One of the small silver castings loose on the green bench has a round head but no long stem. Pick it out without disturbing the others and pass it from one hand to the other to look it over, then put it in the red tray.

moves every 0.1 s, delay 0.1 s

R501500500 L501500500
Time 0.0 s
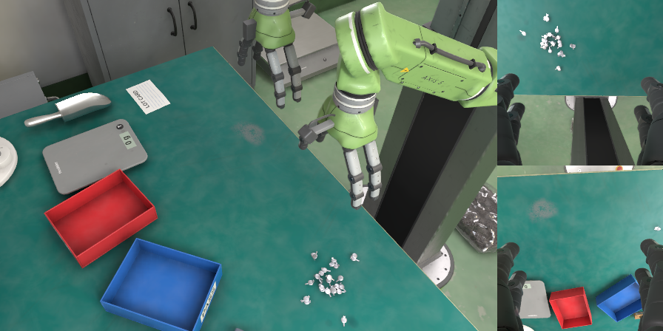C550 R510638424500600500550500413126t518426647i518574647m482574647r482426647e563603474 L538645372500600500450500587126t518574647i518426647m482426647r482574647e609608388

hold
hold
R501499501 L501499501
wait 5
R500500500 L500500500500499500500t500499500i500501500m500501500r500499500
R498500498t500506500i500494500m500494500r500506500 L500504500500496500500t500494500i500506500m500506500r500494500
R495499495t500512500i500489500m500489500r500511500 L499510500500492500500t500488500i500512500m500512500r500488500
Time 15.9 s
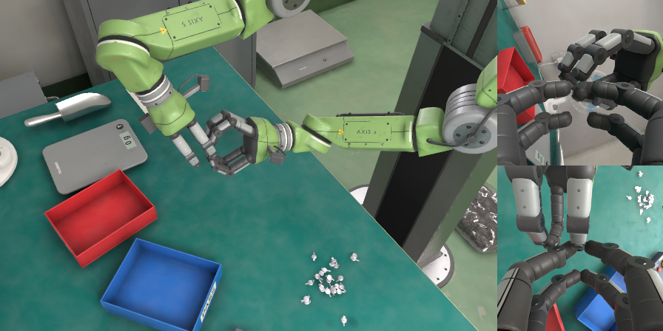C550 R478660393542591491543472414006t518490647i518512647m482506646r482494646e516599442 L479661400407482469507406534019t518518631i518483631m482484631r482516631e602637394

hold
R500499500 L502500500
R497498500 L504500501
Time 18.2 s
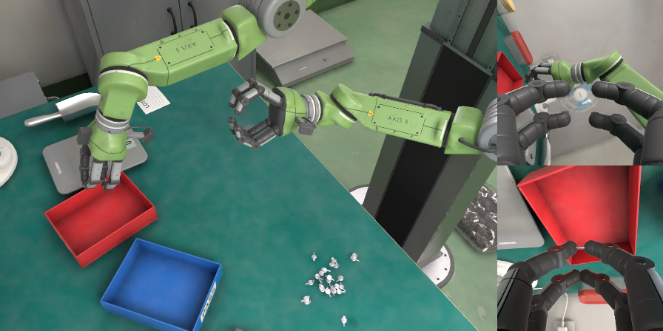C550 R423676391460591485543504410006t518490647i518512647m482506646r482494646e512609441 L492645404407482469507406534020t518518631i518483631m482483631r482518631e616637388

hold
R501503500e499500499 L501503500e500506500
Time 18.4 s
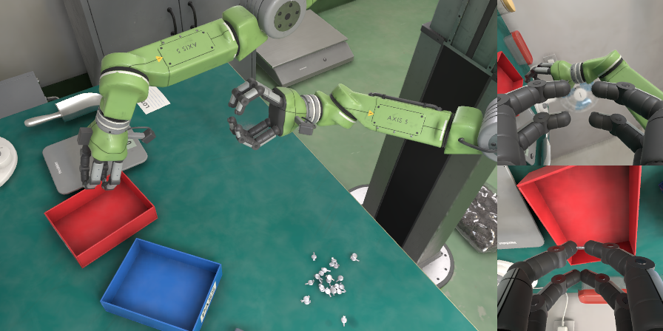C550 R423676390460590485543504410006t518490647i518512647m482506646r482494646e513609441 L492645404407482469507406534020t518518631i518483631m482483631r482518631e616637388

R501511501e499508499 L501511500e500514500
R502520501e499518499 L501519500e499522500
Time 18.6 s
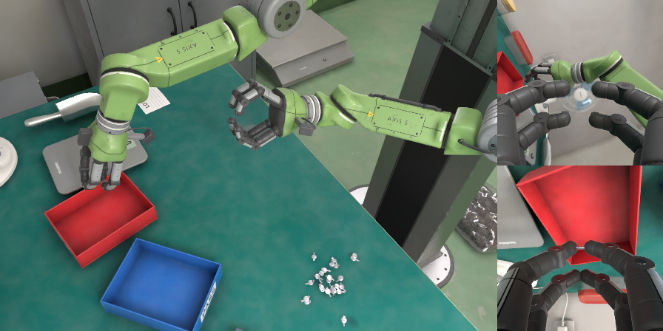C550 R423677390460590485543504410006t518490647i518512647m482506646r482494646e513609441 L492646404407482469507406534020t518518631i518483631m482483631r482518631e616638388

R501525501t500508497i500492497e499524499 L501525500e499525501
R501529500e498524499 L501529501e498525501
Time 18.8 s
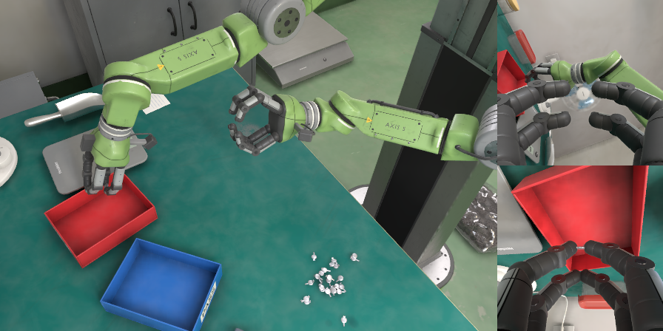C550 R423682391460590485543504410006t518490647i518512647m482506646r482494646e513613441 L492651404407482469507406534020t518518631i518483631m482483631r482518631e616642387

R501527500e498523499 L501527501e498524501
R501525500e499523499 L501525500e499524501
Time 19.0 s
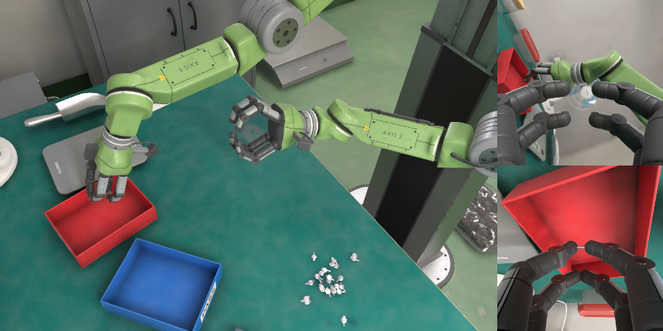C550 R423689391460590485543504410006t518491647i518513647m482506646r482494646e512618441 L492657404407482469507406534020t518518631i518483631m482483631r482518631e616647388

R501522500e499523499 L501523500e499524500
R501521500e499523499 L501523500e499524500
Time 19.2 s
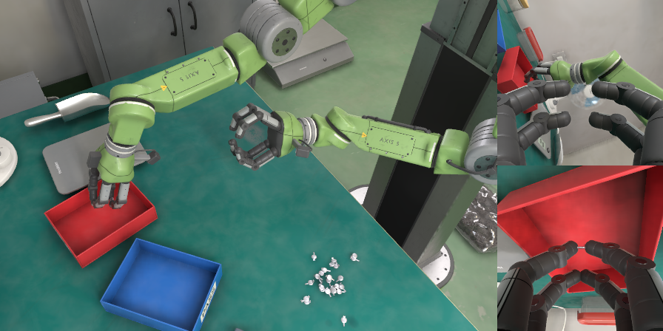C550 R423694391460590485543504410006t518491647i518513647m482506646r482494646e512623441 L492662404407482469507406534020t518518631i518483631m482483631r482518631e616652388

R501519500e500523500 L501520501e500524500
R501514500e500521500 L501514500e501521500
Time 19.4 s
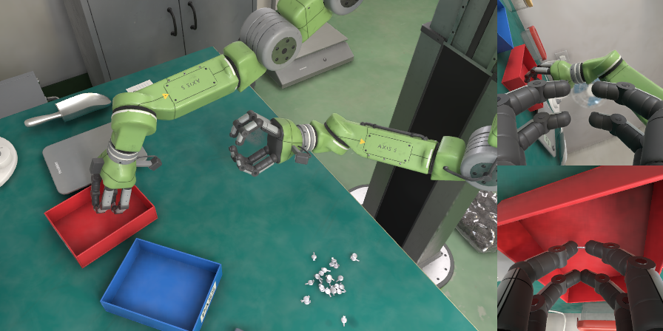C550 R423699390460590485543504410006t518491647i518513647m482506646r482494646e512630441 L492668404407482469507406534020t518518631i518483631m482483631r482518631e616659388

L501506500e501512500
hold
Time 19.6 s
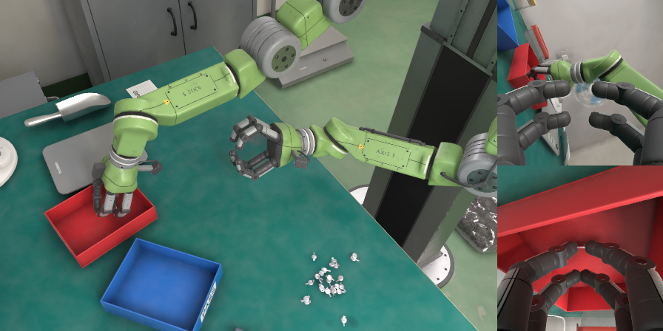C550 R423701390460590485543504410006t518491647i518513647m482506646r482494646e513633441 L492670404407482469507406534020t518518631i518483631m482483631r482518631e616661388

R502500501
hold
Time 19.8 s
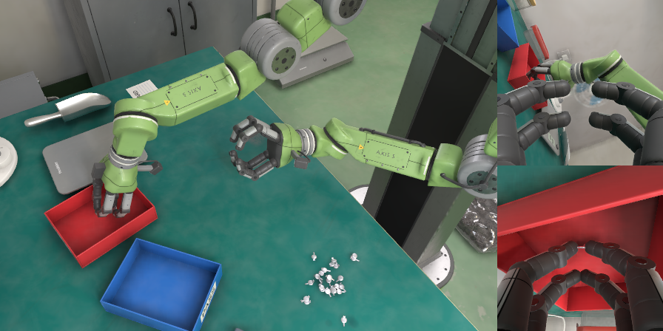C550 R423701390460590485543504410006t518491647i518513647m482506646r482494646e513634441 L492670404407482469507406534020t518518631i518483631m482483631r482518631e616662387

hold
Rt500505498i500493498m500495498r500505498
Rt500502499i500498499m500498499r500502499
Rt500499500i500501500m500501500r500499500
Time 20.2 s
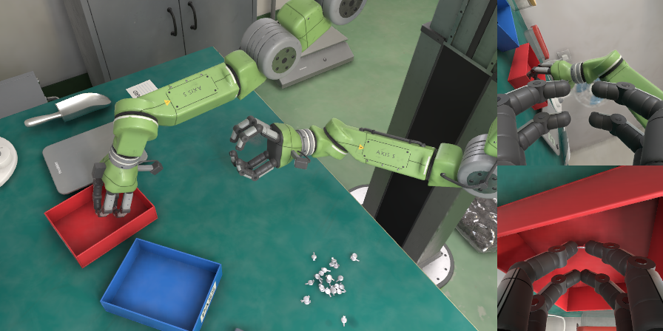C550 R423701390460590485543504410007t518491647i518513647m482506646r482494646e513633441 L492670404407482469507406534020t518518631i518483631m482483631r482518631e616662387

R501501500t500499500m500501500r500499500
Rt500498500i500502500m500502500r500498500
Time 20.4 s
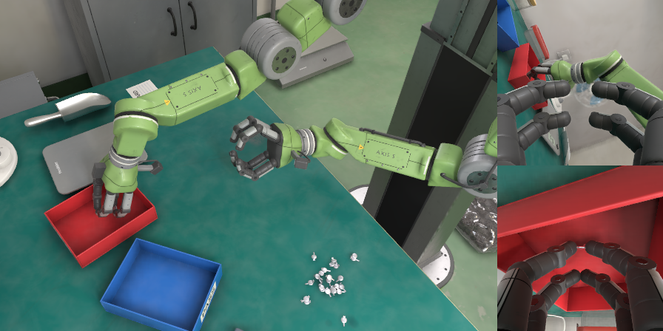C550 R423701391460590485543504410009t518489647i518514647m482507646r482493646e513633441 L492670404407482469507406534020t518518631i518483631m482483631r482518631e616662387

Rt500498500i500503501m500502500r500498500
Rt500495499i500507500m500507500r500493500
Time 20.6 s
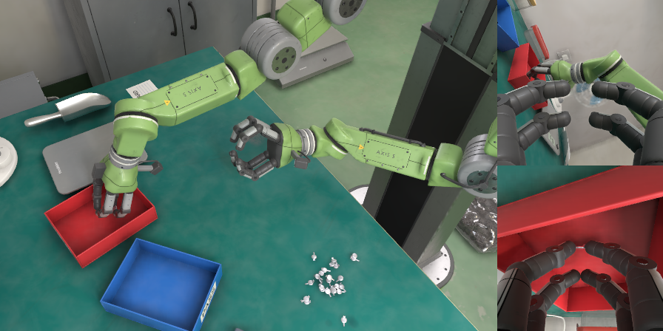C550 R423701390460590485543504410010t518488647i518514646m482508646r482492646e513633441 L492670404407482469507406534020t518518631i518483631m482483631r482518631e616662387

Rt500492499i500513500m500511500r500489500
Ri500514500
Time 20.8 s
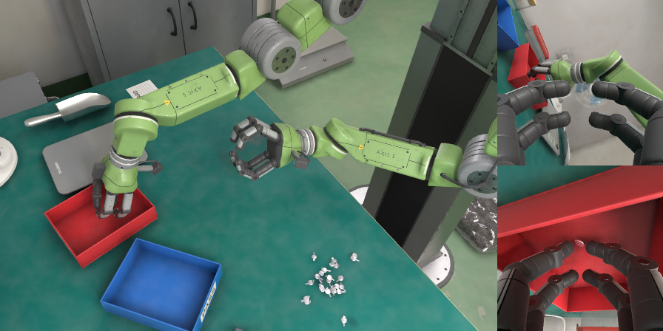C550 R423701390460590485543504410014t518485647i518515646m482511646r482489646e513633441 L492670404407482469507406534020t518518631i518483631m482483631r482518631e616662387

Ri500513501
R501498500i500510501m500503500r500497500
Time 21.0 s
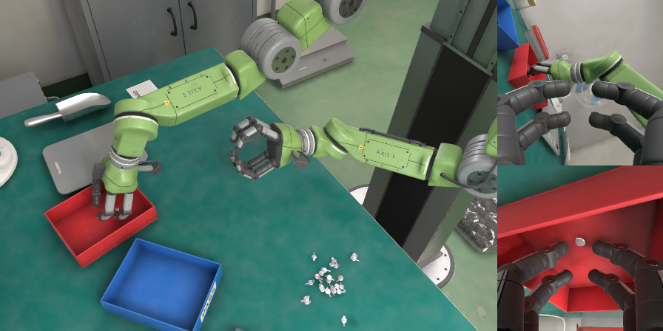C550 R423701391460590485543504410026t518480646i518522645m482518646r482482646e513633441 L492670404407482469507406534020t518518631i518483631m482483631r482518631e616662387

R501493501
R501484501i500504501
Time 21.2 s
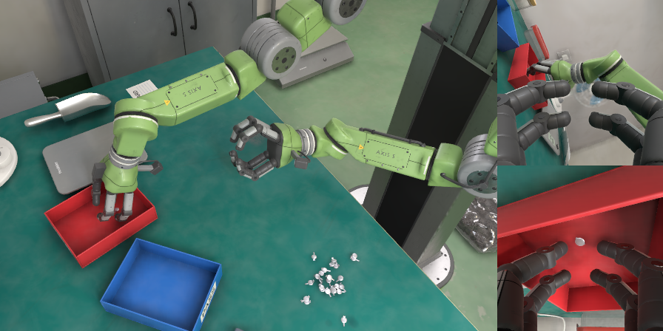C550 R423700391460590485543504410034t518480646i518529646m482520646r482481646e513633442 L492670404407482469507406534020t518518631i518483631m482483631r482518631e616662387

R502472501i500496501
R505464501i500492500
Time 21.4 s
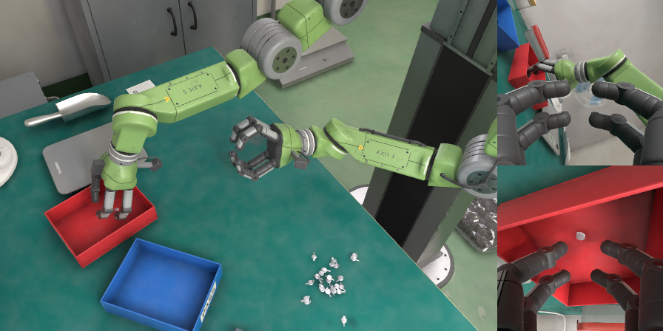C550 R423697391460590485543504410035t518480646i518530646m482520646r482480646e513634442 L492670404407482469507406534020t518518631i518483631m482483631r482518631e616662387

R508460502i500491500
R510460503
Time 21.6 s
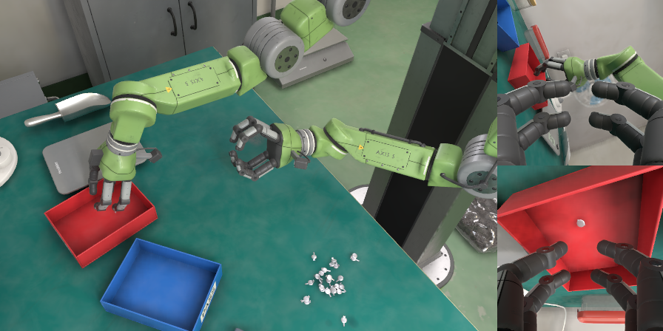C550 R424689391460590485543504410029t518480646i518525647m482520646r482480646e514633442 L492670404407482469507406534020t518518631i518483631m482483631r482518631e616662387

R509467503
R508476503
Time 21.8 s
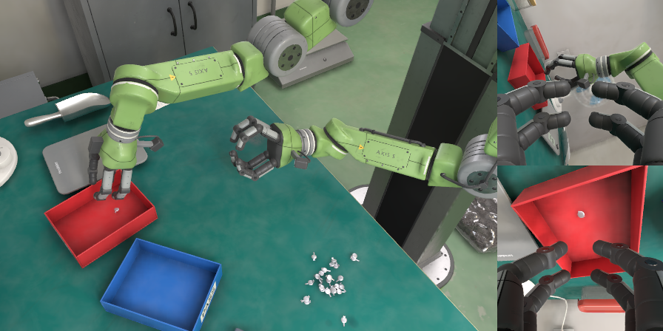C550 R426681392459590485543504410026t518480646i518521647m482520646r482480646e516633443 L492670404407482469507406534020t518518631i518483631m482483631r482518631e616662387

R505487502
hold
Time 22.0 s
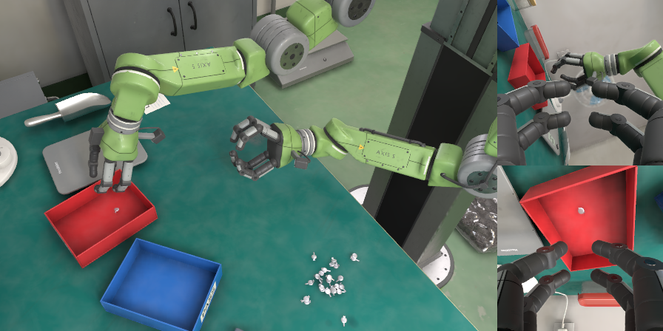C550 R428677392459590485543504410025t518480646i518521647m482520646r482480646e517633444 L492670404407482469507406534020t518518631i518483631m482483631r482518631e616662387

hold
hold
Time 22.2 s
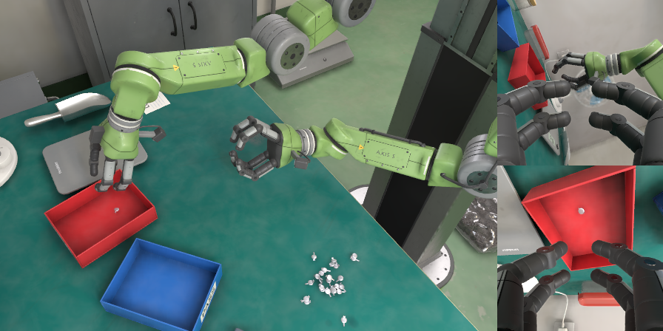C550 R428677392460590485543504410025t518480646i518521647m482520646r482480646e517633444 L492670404407482469507406534020t518518631i518483631m482483631r482518631e616662387

hold
hold
